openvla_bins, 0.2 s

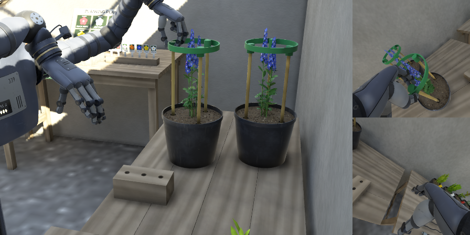R -228 -12 926, 0 93 37, 92 15 -36, 96, tips 15 -12 123, 21 106 124, 4 106 125, -13 107 122, -28 104 102. L -12 -254 1338, 5 94 35, -95 -7 31, 23, tips 15 -26 124, 24 -63 125, 6 -66 125, -10 -42 57, -22 -41 51. Base. Camera 686, 0 -93 -37

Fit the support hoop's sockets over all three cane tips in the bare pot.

128 128 128 128 128 128 255 128 128 128 128 128 128 128 128 128 128 128 128 128 128 128 128 128 128 128 128 128 83 128 130 128 129 124 128 128 127 128 128 129 131 128 128 130 128 128 128
